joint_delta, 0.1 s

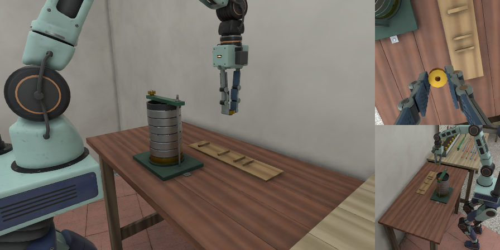R joints 8 22 0 95 0 62 -99, 521 -74 227, 1 -1 -100, 100 1 1, 28. Torso joints 320. Base. Camera -24 -561 373, 59 76 -27, 79 -62 -2

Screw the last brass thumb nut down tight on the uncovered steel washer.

R505468521517495519426473 B500500500
